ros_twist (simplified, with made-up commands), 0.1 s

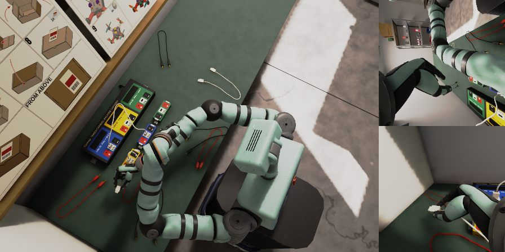R 595 303 108, -6 83 -55, 100 7 0, 6, tips 12 25 105, 14 50 106, 5 38 53. L 519 58 292, 56 -33 -76, 50 87 0, 10, tips 12 -24 105, 12 -56 106, 6 -36 62. Base. Camera 325 413 1333, 11 -36 -93, -88 -47 8

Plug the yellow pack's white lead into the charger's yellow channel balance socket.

right_twist: {linear: {x: 0.016, y: -0.024, z: 0.031}, angular: {x: 0.22, y: 0.32, z: -0.26}}
right_gripper: {position: 0.000}
right_thumb: {thumb_x: 0.000, thumb_y: 0.000, thumb_z: 0.000}
right_index: {index_x: 0.000, index_y: 0.000, index_z: 0.000}
right_middle: {middle_x: 0.000, middle_y: 0.000, middle_z: 0.000}
left_twist: {linear: {x: 0.000, y: 0.000, z: 0.000}, angular: {x: 0.00, y: 0.00, z: 0.00}}
left_gripper: {position: 0.010}
left_thumb: {thumb_x: 0.000, thumb_y: 0.000, thumb_z: 0.000}
left_index: {index_x: 0.000, index_y: 0.000, index_z: 0.000}
left_middle: {middle_x: 0.000, middle_y: 0.000, middle_z: 0.000}
cmd_vel: {linear: {x: 0.000, y: 0.000}, angular: {z: 0.00}}
